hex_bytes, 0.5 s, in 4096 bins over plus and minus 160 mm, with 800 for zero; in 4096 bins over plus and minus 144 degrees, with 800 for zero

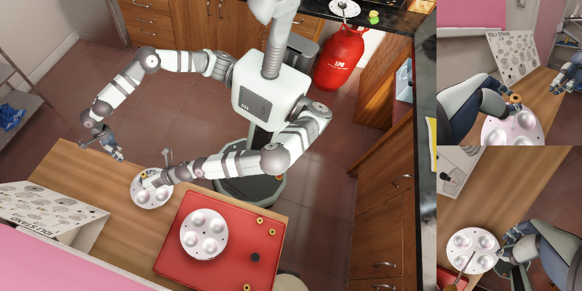R -383 908 457, 65 58 -50, -46 82 34, 20, tips 13 23 104, 20 56 106, 5 55 105, -9 34 55. L -272 880 370, -55 65 53, 69 -1 72, 9, tips 13 -24 104, 13 -53 105, 5 -38 53, -8 -37 47. Base. Camera 1049, 0 87 49, 100 0 0

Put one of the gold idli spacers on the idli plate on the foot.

800800800800800800BFC8008008008008008008008008008008008006D57FE8F8800800800FFF800800800800800800800800800800800800800800800
